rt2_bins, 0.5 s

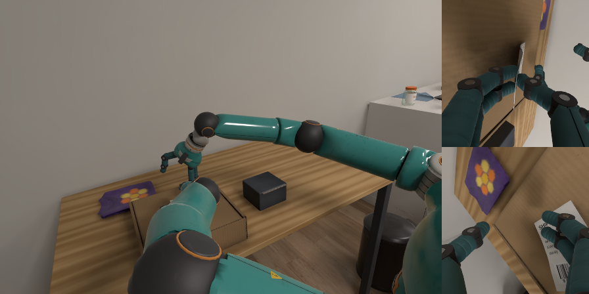R 792 -70 963, 60 11 -79, -78 -15 -61, 66, tips 0 -42 146, 12 41 147, -12 41 147. L 698 -10 934, 68 -45 -57, 48 -32 82, 0, tips 0 8 145, 12 -4 146, -12 -6 145. Base. Camera 248 439 1362, 52 -76 -39, -84 -53 -9

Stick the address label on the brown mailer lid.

0 128 135 123 128 128 128 122 128 128 128 128 128 128 128 128 128 124 130 121 134 138 128 254 128 128 128 128 128 128 128 128 128 128 128 128
